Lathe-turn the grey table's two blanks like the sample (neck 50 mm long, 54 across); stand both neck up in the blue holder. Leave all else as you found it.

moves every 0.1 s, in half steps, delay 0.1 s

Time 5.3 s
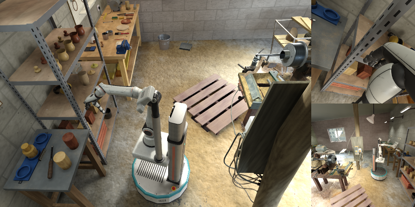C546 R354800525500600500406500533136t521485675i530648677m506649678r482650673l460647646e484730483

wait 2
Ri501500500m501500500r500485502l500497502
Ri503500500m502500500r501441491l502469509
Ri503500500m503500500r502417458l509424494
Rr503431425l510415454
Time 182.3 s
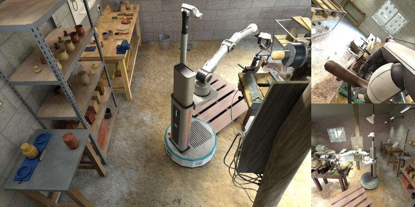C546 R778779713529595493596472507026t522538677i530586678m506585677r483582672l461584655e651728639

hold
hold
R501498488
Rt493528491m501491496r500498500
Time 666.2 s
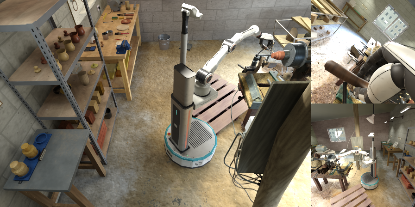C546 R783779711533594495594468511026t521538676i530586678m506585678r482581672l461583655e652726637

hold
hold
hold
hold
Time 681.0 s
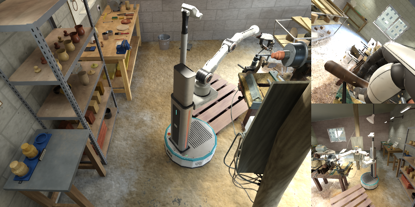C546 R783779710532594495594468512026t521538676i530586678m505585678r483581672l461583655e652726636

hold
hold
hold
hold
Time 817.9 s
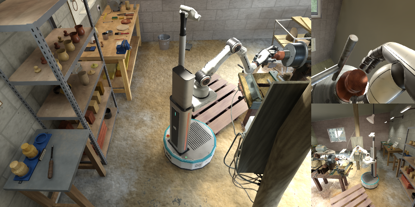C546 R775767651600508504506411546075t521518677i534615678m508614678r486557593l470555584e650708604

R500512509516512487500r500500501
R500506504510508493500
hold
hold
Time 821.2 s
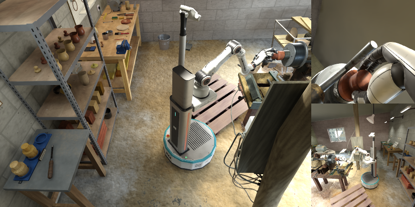C546 R775769652600500494502406534047t521529677i534598678m509597677r486558582l470558574e654716612

R491492500
Rr500502499l500501499
R497494499
hold
Rt503530493r499502499
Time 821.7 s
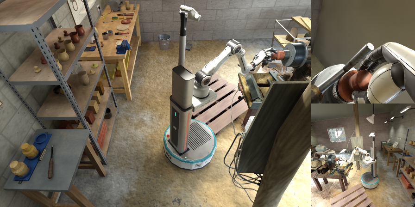C546 R774769652600500495502406535047t521529677i534598678m509597677r486560580l469560572e653715612

R491494500
R480494501
R467494501
R456494502501502497500
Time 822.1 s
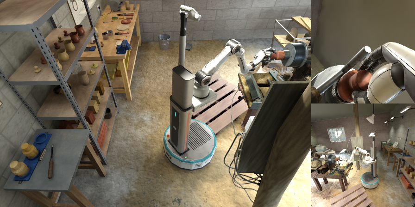C546 R771769653600501495502406534047t521529677i534598678m509597678r485561579l469560572e652714612

R447492502
R443488498
R436480490
R429472480
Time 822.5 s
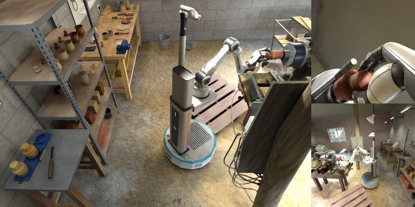C546 R758767652600500495502406534047t521529677i534598678m509597678r485561579l469560572e645708612

R423464472500500500500
R420460467
R423460467504500503500
R435468474505498506500
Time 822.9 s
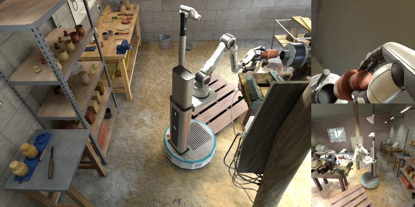C546 R741759646600502495504406534047t521529677i534598678m509597678r485561579l469560572e633696607

R449474483507496510500
R461484490510496515500
R470490495512494519500
R475492499511494521500
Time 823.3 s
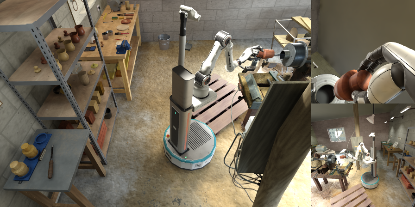C546 R732756644599514500514405527047t521529677i534598678m509597678r485561579l469560572e621688601

R477492498511494521500
R475492499508492521500
R475492499508492521500
R475492499508492521500
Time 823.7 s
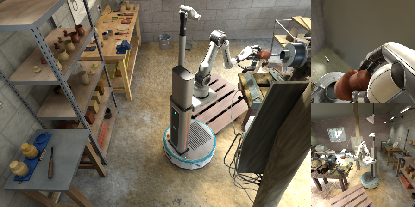C546 R727756645595530507528407522047t521529677i534598678m509597678r485561579l469560572e608683593

R476494501505492520500
R476492501505492520500
R475494499505492518500
R475492499503490519500
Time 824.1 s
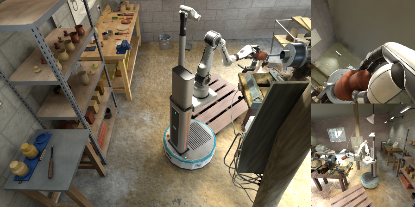C546 R722756646589544513541411520047t521529677i534598678m509597678r485561579l469560572e596680585

R478494500503490519500
R478492500502492517500
R479494499500492518500
R479494499500492518500
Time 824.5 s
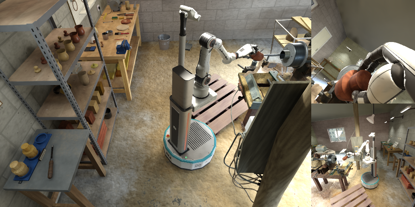C546 R717757647581555519551417522047t521529677i534598678m509597678r485561579l469560572e588680579

R478494500499492516500
R478494500497492517500
R478492500497490517500
R479492502497490515500
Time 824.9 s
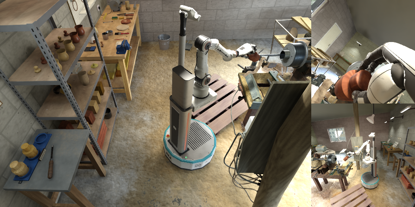C546 R712757648570567523562426528047t521529677i534598678m509597678r485561579l469560572e576681571

R479494502495492516500
R479494502493492517500
R479494502493490517500
R479494504493490517500
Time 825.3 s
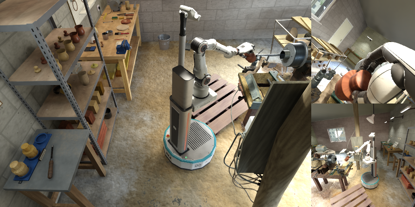C546 R707757648559577524569436536047t521529677i534598678m509597678r485561579l469560572e569683567

R481494503492492515500
R481494503490492516500
R485496501492492515500
R488496499495494512500
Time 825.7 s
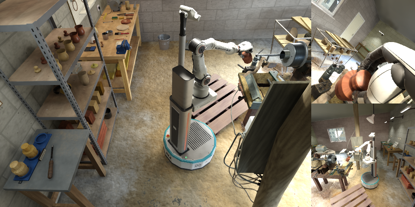C546 R702757649547585521573448544047t521529677i534598678m509597678r485561579l469560572e567684566

R490494503496496506500
R493492504499496503500
hold
hold
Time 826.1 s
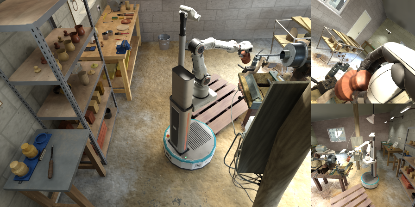C546 R701757650544587521574451547047t521529677i534598678m509597678r485561579l469560572e566684566

hold
hold
R495496503499498503500
R494496501497496508500
R494496496494496510500
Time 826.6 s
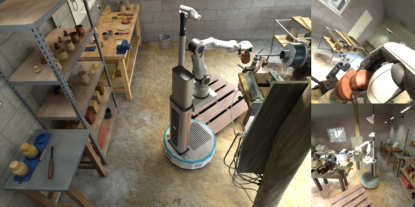C546 R700757650541589521574454549047t521529677i534598678m509597678r485561579l469560572e566684567

R492498497494496510500
R491496500494498510500
R489496501494496510500
R487494502492494511500
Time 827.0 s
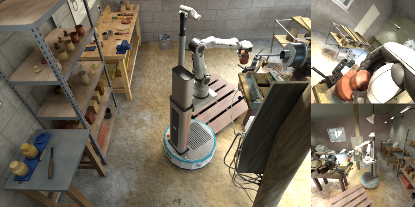C546 R698757650534592518576462552047t521529677i534598678m509597678r485561579l469560572e567684567

R484496504488492517500
R483494506488490520500
R482496505486488521500
R482496505487490522500
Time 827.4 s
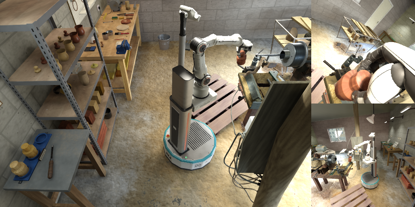C546 R694757651519598510576479561047t521529677i534598678m509597678r485561579l469560572e571682569

R483496506487490522500
R485496505488490520500
R487496505490492516500
R492496502495496512500
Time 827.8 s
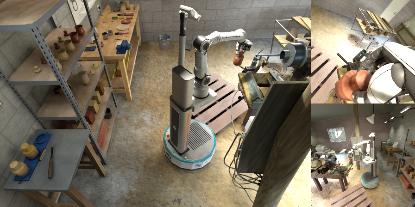C546 R689757652504600501573496568047t521529677i534598678m509597678r485561579l469560572e577681573

hold
hold
R499498498500500500500
hold
hold
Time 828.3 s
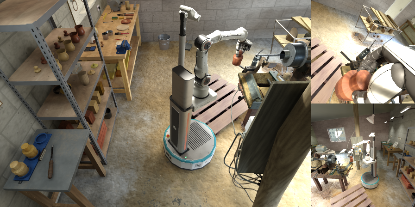C546 R689757652501600501573499568047t521529677i534598678m509597678r485561579l469560572e578681573

B498500497
B494499491
Rt504531492i497484496m500489496 B488498484
R498494496 B483496476
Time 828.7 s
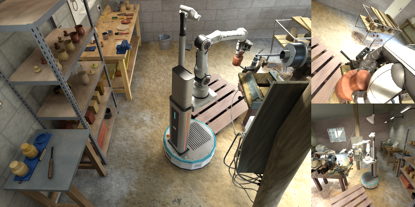C546 R689758649501600500574499567047t521529677i534598678m509597678r485561579l469560572e577681572

B478496468
B472495461
B467495455
B463494447
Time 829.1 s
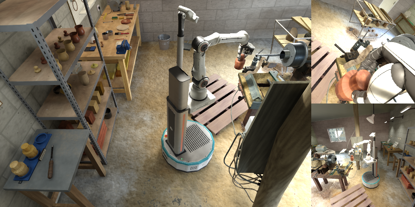C546 R689758633501600500580499560047t522530676i534599678m509598678r485561579l469560572e571681566

B459494441
Rt502530493m500488496 B455493436
B453493433
B449493427
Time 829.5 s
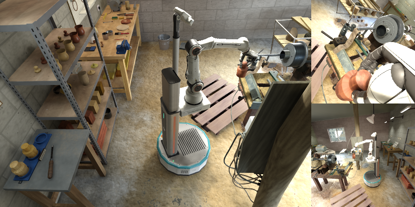C546 R684757601501600500589499545047t522530677i534599678m509598678r485561579l469560572e556681556

B446493424
B444492420
B444492420
B442492417
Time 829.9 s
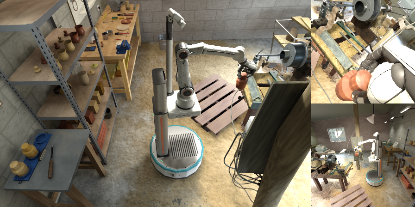C546 R669757561501600500597499524047t522530677i534599678m509598678r485561579l469560572e535681547

B441493417
B441493417
B443492419
B444492420
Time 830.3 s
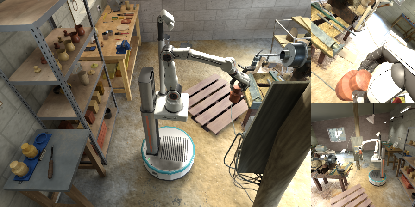C546 R643757522501600500600499499047t522530677i534599678m509598678r485561579l469560572e509681542

B446493424
B448493426
B451493429
B454493434
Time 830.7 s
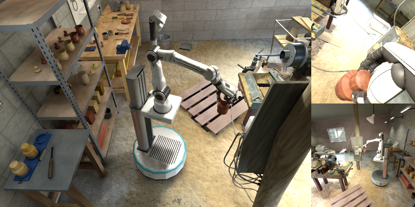C546 R611757493501600500597499475047t522530677i534599678m509598678r485561579l469560572e485681544

B458494440
B461494445
Rt501530492 B466494451
B471495459
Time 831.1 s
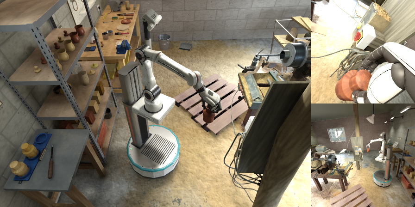C546 R580757476501600499590499457047t522530677i534599678m509598678r485561579l469560572e467681550

B476496465
B481497473
B487497480
B492498488
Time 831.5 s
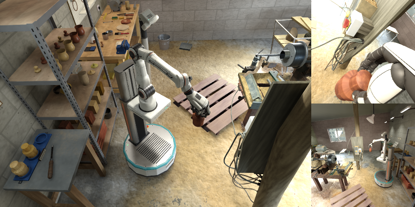C546 R560757468501600499585499447047t521530676i534599678m509598678r485561579l469560572e456681555

hold
B501500497
B504501493
B505501487
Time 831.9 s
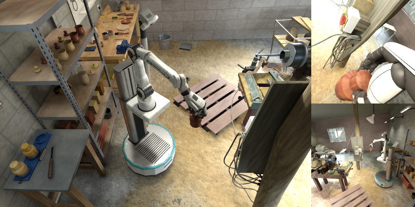C546 R558757467501600499584499445047t521530676i534599678m509598678r485561579l469560572e455681555

B507501482
B510501478
B512501473
B514501468
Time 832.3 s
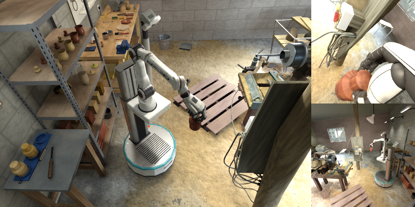C546 R555757459501600499580499441047t521530676i534599678m509598678r485561579l469560572e459681552

B516501463
B518502458
B520502454
B522502450
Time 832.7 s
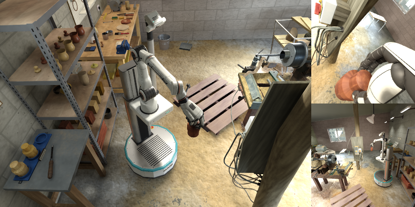C546 R550757445501600499574499433047t521530676i534599678m509598678r485561579l469560572e463681548

B524502445
B525502443
B526502439
B528502435
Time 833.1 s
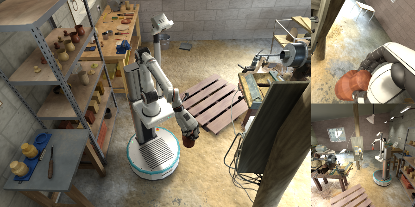C546 R537757421500600499560499420047t521530676i534599678m509598678r485561579l469560572e471681538

B530502430
B531502429
B532502426
B533502423
